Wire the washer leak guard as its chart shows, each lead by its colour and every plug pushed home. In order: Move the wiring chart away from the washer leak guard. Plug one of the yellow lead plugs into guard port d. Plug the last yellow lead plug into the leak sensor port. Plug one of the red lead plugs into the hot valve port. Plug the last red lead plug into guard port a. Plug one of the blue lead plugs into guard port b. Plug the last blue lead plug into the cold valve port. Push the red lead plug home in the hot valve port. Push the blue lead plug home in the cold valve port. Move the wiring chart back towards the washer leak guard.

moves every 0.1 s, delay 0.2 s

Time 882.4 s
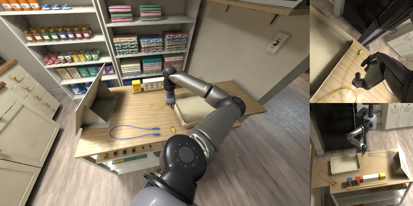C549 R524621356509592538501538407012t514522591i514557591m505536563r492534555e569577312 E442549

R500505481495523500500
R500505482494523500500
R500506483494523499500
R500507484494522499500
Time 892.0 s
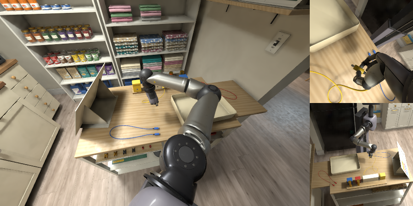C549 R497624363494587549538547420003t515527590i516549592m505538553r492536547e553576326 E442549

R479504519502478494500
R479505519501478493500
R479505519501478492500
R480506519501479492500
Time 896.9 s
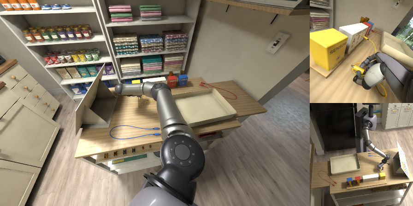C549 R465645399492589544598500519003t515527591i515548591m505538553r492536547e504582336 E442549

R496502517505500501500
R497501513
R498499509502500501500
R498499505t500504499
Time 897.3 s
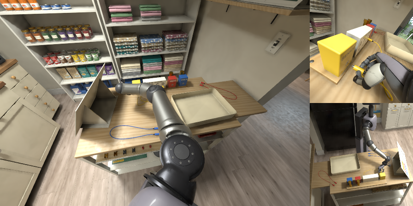C549 R464646406491587549598500519003t515527591i515548591m505538553r492536547e500584335 E442549

R499499504501500500500
R499499503
R499499503
R499499501
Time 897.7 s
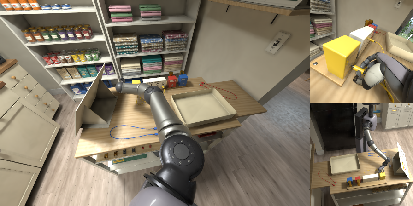C549 R463647408491586550598500519003t515527591i515548591m505538553r492536547e497585334 E442549

hold
Rt500505497i501495497
Rt500506497i501494497
Rt500507496i501493496m500500499
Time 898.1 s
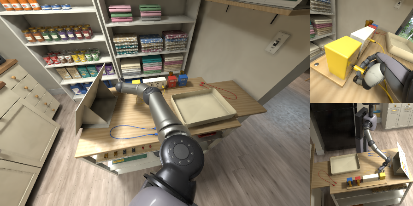C549 R463646409491586550598500519003t515527591i515549591m505538553r492536547e496585334 E442549

Rt501510496i502490495
R499499501t502516492i503485491m500500501
R499499503t503519489i504482487m500500501
R498498504
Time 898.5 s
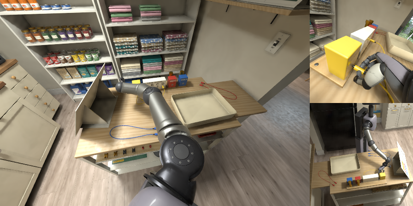C549 R463647409491586550598500519002t514528590i515549591m505538553r492536547e496585334 E442549

R498498505t503519489i504480486m500500499
R499499505
R500502505
R499504505
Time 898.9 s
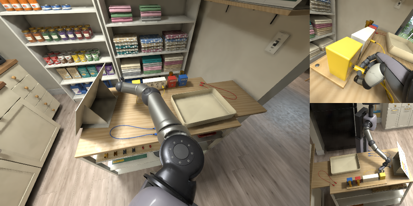C549 R463646411491586550598500518002t513529590i515549592m505538553r492536547e494586334 E442549

R497504504
R496502504
R495499503
R496497503
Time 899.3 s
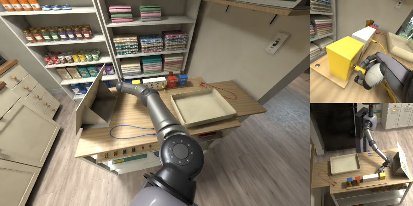C549 R463647412491586550598500518001t513529590i515549592m505537553r492536547e492587334 E442549

R498496504
R500498504
R500500504
R499502504
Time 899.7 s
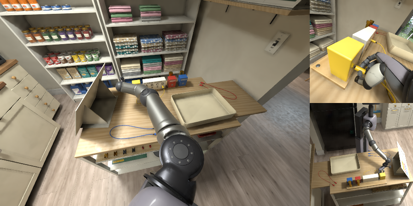C549 R463647412491586550598500518001t512529590i515549592m505537553r492536547e492587334 E442549

R497503504
R496502503
R496499502
R497497502
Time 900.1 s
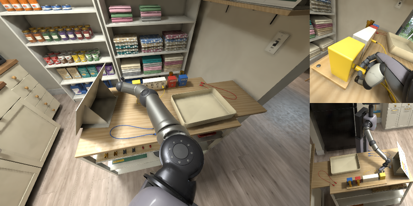C549 R462647412491586550598500518001t512529590i515549592m505537553r492536547e491587333 E442549

R498496503
R500498503
R501500502t507518490i505480484
R500500503
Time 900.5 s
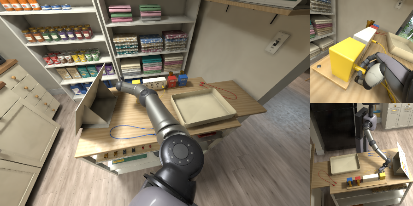C549 R462647412491586550598500518001t512529590i515549592m505537553r492536547e491587333 E442549

R498500502
hold
R498500502
hold
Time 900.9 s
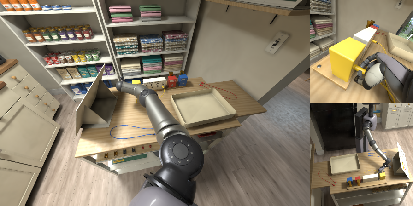C549 R462647412491586550598500518001t513529590i515549592m505537553r492536547e491587333 E442549

hold
R498500503
hold
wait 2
R499500501
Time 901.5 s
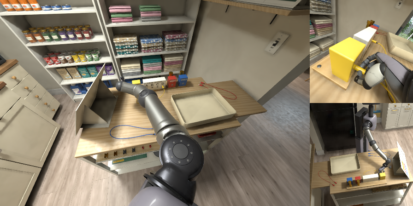C549 R462647413491586550598500518001t513529590i515549592m505537553r492536547e490588333 E442549

R500499499
R501499497
R501498495
R501498495
R501498495t504518491i504482487
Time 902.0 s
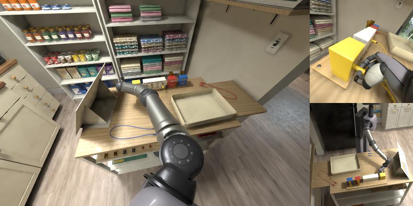C549 R463647411491586550598500519002t514528590i515548592m505537553r492536547e493586333 E442549

Rt504518490i505482486
Rt504520489i505481485
hold
hold
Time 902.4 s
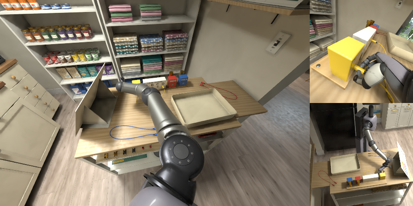C549 R463647410491586550598500519002t516528591i515548592m505537553r492536547e495586333 E442549

R501498498
hold
hold
hold
R501498498
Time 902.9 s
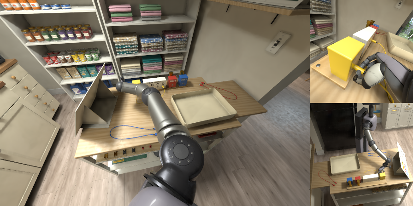C549 R463647411491586550598500519002t516528591i515548592m505537553r492536547e494586333 E442549

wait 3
Rt502514493i503486490
Rt501504498i501495497
Rt500499500i500501500
Rt500498500i499502500
Rt500497500i499504500
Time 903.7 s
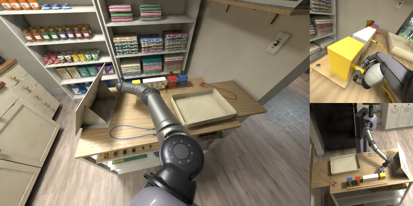C549 R463647411491586550598500519003t516527591i515548592m505537553r492536547e494586333 E442549

Rt500496500i500505500
Rt499494500i499507500m500499504r500499504
R500499499t499497500m500500505r500498505
Rt499500500i500502500m500500506r500498506
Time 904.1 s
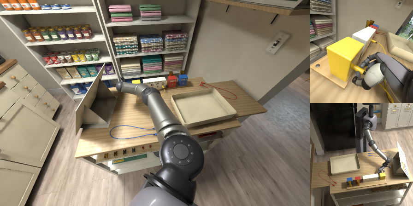C549 R463647411491586550598500519009t516523591i515553592m505537553r492536547e494586333 E442549

Rm500500505r500499504
R500497498m500500504r500500503
R501492495m500500503
R502486491
